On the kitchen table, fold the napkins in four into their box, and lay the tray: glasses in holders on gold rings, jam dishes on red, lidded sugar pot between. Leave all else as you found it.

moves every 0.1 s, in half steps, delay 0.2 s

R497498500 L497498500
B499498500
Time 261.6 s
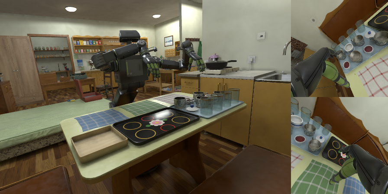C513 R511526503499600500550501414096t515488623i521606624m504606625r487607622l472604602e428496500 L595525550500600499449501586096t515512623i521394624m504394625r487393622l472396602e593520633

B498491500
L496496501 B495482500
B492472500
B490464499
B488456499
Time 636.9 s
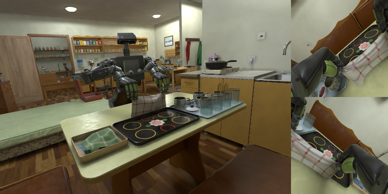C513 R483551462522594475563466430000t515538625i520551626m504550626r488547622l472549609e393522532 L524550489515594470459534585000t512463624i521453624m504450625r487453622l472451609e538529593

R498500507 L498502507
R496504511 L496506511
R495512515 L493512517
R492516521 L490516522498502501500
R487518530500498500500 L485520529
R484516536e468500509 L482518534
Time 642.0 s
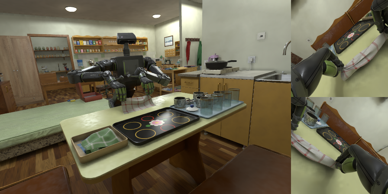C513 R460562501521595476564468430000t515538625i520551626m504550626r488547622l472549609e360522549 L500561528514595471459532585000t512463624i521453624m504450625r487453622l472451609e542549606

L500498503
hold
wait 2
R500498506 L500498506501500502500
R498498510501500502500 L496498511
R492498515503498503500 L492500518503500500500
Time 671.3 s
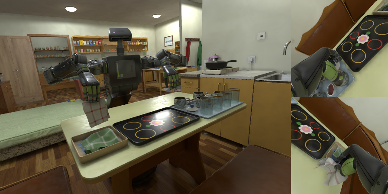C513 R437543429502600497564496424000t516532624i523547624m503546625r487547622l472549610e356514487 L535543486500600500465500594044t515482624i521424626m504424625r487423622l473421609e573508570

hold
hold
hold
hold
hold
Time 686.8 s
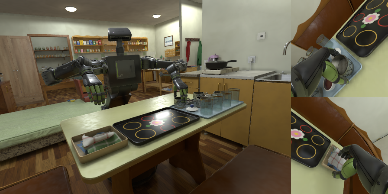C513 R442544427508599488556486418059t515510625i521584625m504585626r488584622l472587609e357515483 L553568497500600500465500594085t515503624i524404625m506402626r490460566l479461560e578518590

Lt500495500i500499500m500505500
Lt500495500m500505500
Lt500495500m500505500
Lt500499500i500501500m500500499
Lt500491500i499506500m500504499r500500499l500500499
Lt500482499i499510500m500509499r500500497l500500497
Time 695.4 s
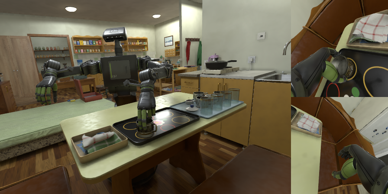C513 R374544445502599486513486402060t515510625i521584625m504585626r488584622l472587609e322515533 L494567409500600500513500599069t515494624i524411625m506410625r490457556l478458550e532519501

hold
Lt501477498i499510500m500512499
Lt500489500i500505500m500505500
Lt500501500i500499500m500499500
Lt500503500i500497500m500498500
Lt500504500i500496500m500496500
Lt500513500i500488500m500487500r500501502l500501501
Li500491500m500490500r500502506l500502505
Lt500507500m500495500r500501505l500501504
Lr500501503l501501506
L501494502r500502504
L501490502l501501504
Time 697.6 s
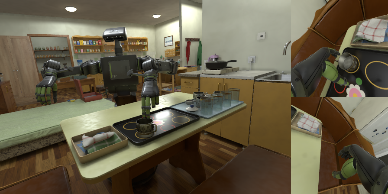C513 R374544445502599486513486402060t515510625i521584625m504585626r488584622l472587609e322515533 L501556416500600500513500599095t515508624i524399625m506398626r490460566l479461559e543515506

L562488571e570492564
L563490572e564490564
L562490573
L562486573
L563488572
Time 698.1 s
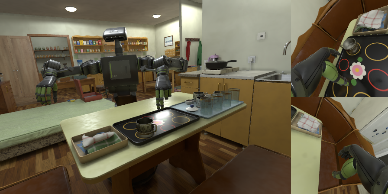C513 R374544445502599486513486402060t515510625i521584625m504585626r488584622l472587609e322516533 L517553435500600499513501599095t515508624i524399625m506398626r490460566l479461559e563514523

L565490571
L564494566501502502500
L565496562
L570498561500502500500
L573500561500504500500
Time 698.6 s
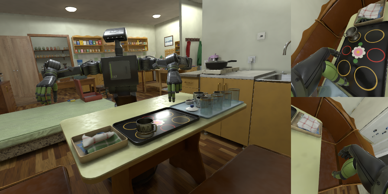C513 R374544445502599486513486402060t515510625i521584625m504585626r488584622l472587609e322516533 L536551456500600499514501599095t515508624i524399625m506398626r490460566l479461559e578512548

L575502562
L573500559
L573502559500502500500
L573502559500504500500
L573502556
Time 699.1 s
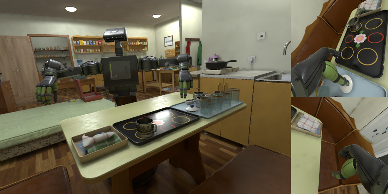C513 R375544445502599486513486402060t515510625i521584625m504585626r488584622l472587609e322516533 L553551470500600499516501599095t515508624i524399625m506398626r490460566l479461559e582509566

L570504553503502500500
L565508547503502500500
L558510539500502500500
L552512529
L547514523
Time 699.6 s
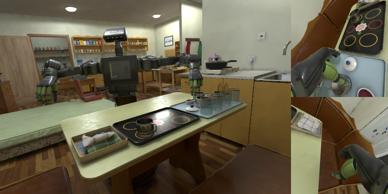C513 R375544445502599486513486402060t515510625i521584625m504585626r488584622l472587609e322516533 L572553484500600500518500598095t515508624i524399625m506398626r490460566l479461559e581505583

L541514517
L537512515
L527510513
L516506510
L507502505
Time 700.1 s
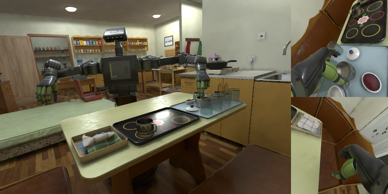C513 R375544445501599486513486402060t515510625i521584625m504585626r488584622l472587609e322516533 L585557490500600499519501598095t515508624i524399625m506398626r490460566l479461559e581503588

L501498502
hold
hold
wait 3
L496498498
hold
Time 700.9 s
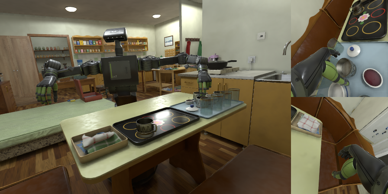C513 R375544445501599486513486402060t515510625i521584625m504585626r488584622l472587609e322516533 L587558492500600500518500598095t515508624i524399625m506398626r490460566l479461559e581503588

hold
hold
L500504500
L500510500
L500520500
L501528502
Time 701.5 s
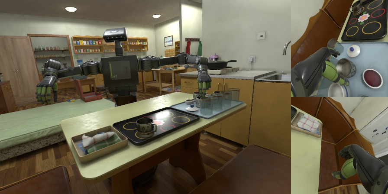C513 R375544445501599486513486402060t515510625i521584625m504585626r488584622l472587609e322516533 L587558491500600500519500598095t515508624i524399625m506398626r490460566l479461559e581503588

L503532500
L503530500
L501522502
L501512502
hold
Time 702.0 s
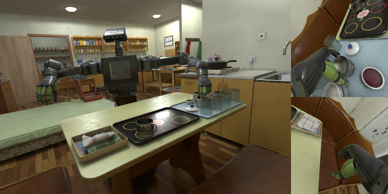C513 R375544445501599486513486402060t515510625i521584625m504585626r488584622l472587609e322516533 L588566491500600500519500598095t515508624i524399625m506398626r490460566l479461559e581504587

L500500500
Lt500494500i500505500m500504499
hold
Lt500494500i500505500m500505500
Lt500494500i500505500m500506500
Lt500494500i500505500m500506500
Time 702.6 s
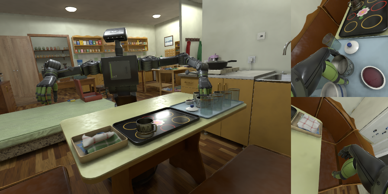C513 R375544445501599486513486402060t515510625i521584625m504585626r488584622l472587609e322516533 L588568491500600500519500598086t515503624i524403625m506402625r490460566l479461559e581504586

Lt500494500i500505500m500505500
Lt500494500i500505500m500505500
Lt500499500i500501500m500505500
Lt500494500i500502500m500502500
Lt500484500i499507500m500506500r500500498l500500498
Lt501475498i499511500m500510499r500500497l501500497
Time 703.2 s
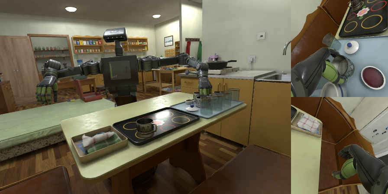C513 R375544445501599486513486402060t515510625i521584625m504585626r488584622l472587609e322516533 L588568491500600500519500598071t515496624i524410625m506409625r490460565l478461559e581504586

Lt501475498i499512500m500511499
Lt501474498i499514500m500513499r500500497l501499498
Lr500500497l500500498
Ll500500498
Lr500500497l500500498
hold
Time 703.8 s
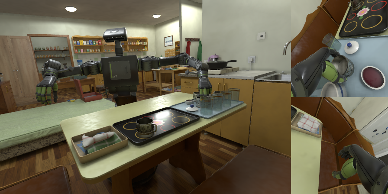C513 R375544445501599486513486402060t515510625i521584625m504585626r488584622l472587609e322516533 L588568491500600500519500598069t515494624i524411625m506410625r490460560l479460554e581504586

Lt502474498r500499497l500499498
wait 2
L498492501r499499499l500499498
L498486501
L498476501
L497468500r500499499
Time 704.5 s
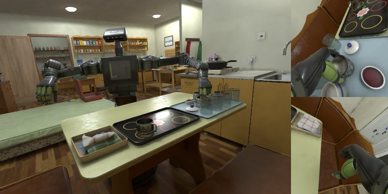C513 R375544445501599486513486402060t515510625i521584625m504585626r488584622l472587609e322516533 L588567491500600500519500598069t515494624i524411625m506410625r490459557l478459551e581504587

L496460498
L492458497500498500500
L482462492500496500500
L471472485500494500500
L456484477500492500500
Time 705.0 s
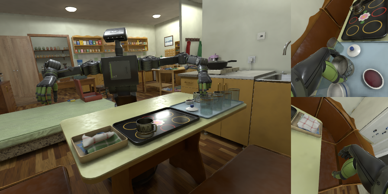C513 R375544445501599486513486402060t515510625i521584625m504585626r488584622l472587609e322516533 L587558491500600500517500598069t515494624i524411625m506410625r490458556l478458551e581503588

L442492471500490500500
L435494469500488500500
L433494466500486500500
L437496468500488500500
L438498466500488500500
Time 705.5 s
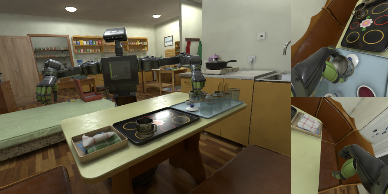C513 R375544445501599486513486402060t515510625i521584625m504585626r488584622l472587609e322516533 L574555484500600500508500600069t515494625i524411625m506410625r490458556l478458551e581504584

L440498462500488500500
L445498458500490500500e499514442
L449500454500492500500e498512438
L455500452500492500500e497512436
L458500449500492500500e491514436
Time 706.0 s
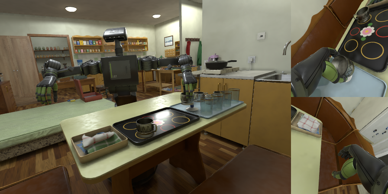C513 R375544445502599486513486402060t515510625i521584625m504585626r488584622l472587609e322515533 L557555472500600500497500600069t515494625i524411625m506410625r490458556l478458551e582508568

L458498449499492498500
L461502449499492498500
L461504449500494500500
L471506451500494500500
L477508456500494500500t503475497i498514500r500499500
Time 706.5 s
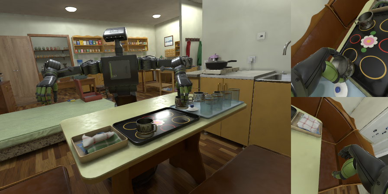C513 R374544445501599486513486402060t515510625i521584625m504585626r488584622l472587609e322515533 L547557459500600500491500600069t515494625i524411625m506410625r490458556l478458551e579512554

L484514458
L490516458499496498500
L494514463
L494512468
L494508478498498501500
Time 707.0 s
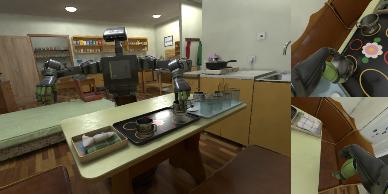C513 R374544445502599486513486402060t515510625i521584625m504585626r488584622l472587609e322515533 L542561446500600501486499599069t517494624i524410625m506410625r490457556l478458551e573516538

L497502487
Lt500475498
hold
L500498503
hold
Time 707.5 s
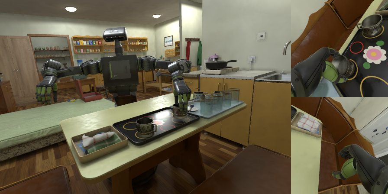C513 R374544445502599486513486402060t515510625i521584625m504585626r488584622l472587609e322515533 L541562442499600500485500599069t516494624i524410625m506410625r490457556l478458551e571517535

hold
hold
L503496503
hold
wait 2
L500500503
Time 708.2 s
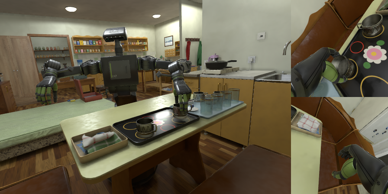C513 R374544445502599486513486402060t515510625i521584625m504585626r488584622l472587609e322515533 L542562442499600500485500599069t516495624i524411625m506410625r490457556l478458551e571517536

L501504502
L501506502
L502506499
L500506500
L500506500
L498504501
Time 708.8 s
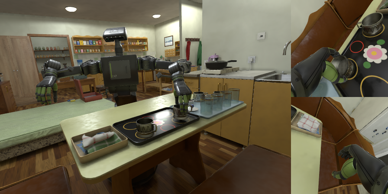C513 R374544445502599486513486402060t515510625i521584625m504585626r488584622l472587609e322515533 L542564442499600500485500599069t516495624i524411625m506410625r490457556l478458551e571517536

L500504503
L500506503t500474497i499513500e501496502
L501506502
L500502500
L498502501
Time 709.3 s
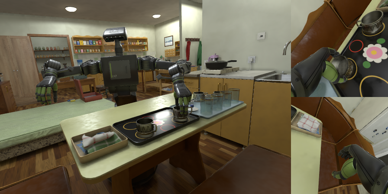C513 R374544445502599486513486402060t515510625i521584625m504585626r488584622l472587609e322515533 L542567442499600500485500599069t515494624i524411625m506410625r490457556l478458551e571517536

L500502503
L501502502
L501502502
hold
L501498502
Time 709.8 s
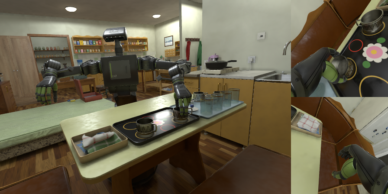C513 R374544445502599486513486402060t515510625i521584625m504585626r488584622l472587609e322515533 L542568442499600500485500599069t515494624i524411625m506410625r490457556l478458551e571518536

hold
hold
L500498503
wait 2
Lt502482499i499509500m500509499
Lt500495500i500503500m500503500
Lt500501500i500499500m500499500
Lt500503500i500497500m500497500
Lt500506500i500495500m500495500
Lt500514499i499489500m500486500r500500503l500501501
Lt500511500i500492500m500491500r500503506l500502505
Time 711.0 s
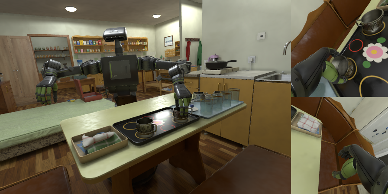C513 R374544445502599486513486402060t515510625i521584625m504585626r488584622l472587609e322515533 L542568442499600500485500599075t515497624i524408625m506407625r490457556l478458551e571518536

Lt500505500i500495500m500496500r500501504l500501504
Lr500502506l501501506
L498492501r500501505
L498486501i500501500r500501503l501501504
L501476502r500500502l500500502
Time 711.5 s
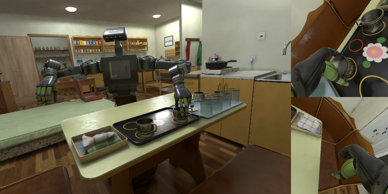C513 R374544445502599486513486402060t515510625i521584625m504585626r488584622l472587609e322515533 L542568442499600500485500599095t515508624i524398625m506398626r490459562l478460556e571518536

L503468503
L504462507500498500500
L506460516500496500500
L515464529500492500500
L526468544500490500500
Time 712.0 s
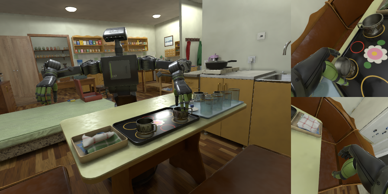C513 R374544445502599486513486402060t515510625i521584625m504585626r488584622l472587609e322515533 L542561442499600500485500599094t514508624i524399625m506398626r490460566l479461559e572516536

L534474560500486500500
L541476571502484499500
L545478578502482499500
L545478578500480500500
L545480575500480500500
